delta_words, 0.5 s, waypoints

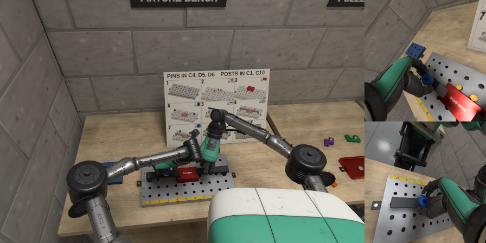R 146 794 525, 0 100 1, -33 1 -94, 39, tips 15 20 125, 24 74 126, 7 74 125, -10 40 66, -22 39 59. L -35 795 505, 1 100 0, 95 -1 -32, 39, tips 15 -19 125, 23 -73 125, 6 -73 125, -10 -40 66, -22 -39 59. Base. Camera 888, 3 71 70, 100 -4 0

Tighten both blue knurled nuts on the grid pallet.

R away 2 tipaway 0 open 1t500499500m500500500r500500500l500500500 L away 1 tipaway 0 open 1t500500500i501500500m500500500r500500500l500500500 B500500501
